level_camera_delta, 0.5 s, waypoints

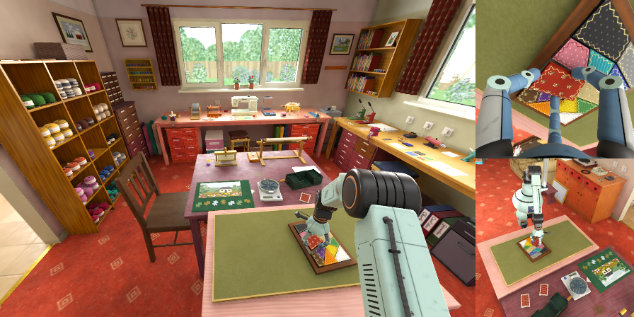R 346 734 513, 0 100 0, 91 0 42, 56, tips 0 -34 146, 33 19 146, -31 18 146. Base. Head -6 30. Camera 794, 0 50 87, 100 0 0

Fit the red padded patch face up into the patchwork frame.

R497505498501503499485t500504499i496498499m505497499 B500500500
